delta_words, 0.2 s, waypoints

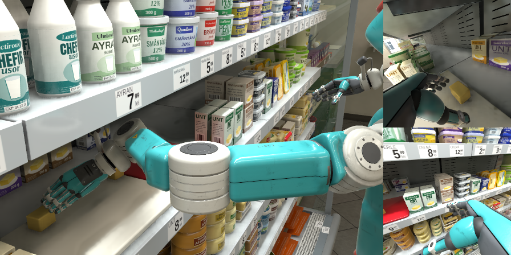R 324 271 960, -78 57 -26, -31 1 95, 63, tips 10 -8 81, 14 69 82, 3 70 83, -8 70 80, -19 69 68. L -229 353 631, -58 77 26, 55 13 83, 54, tips 10 1 82, 14 -63 83, 3 -63 83, -9 -63 80, -18 -63 71. Camera 421, 0 34 94, 100 0 0

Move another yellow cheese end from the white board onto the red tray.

R right 0 tipaway 0 L left 15 near 19 tipaway 1 ccw 3 tipleft 1 open 1t500500500i500500500m500500500r500500500l500499500
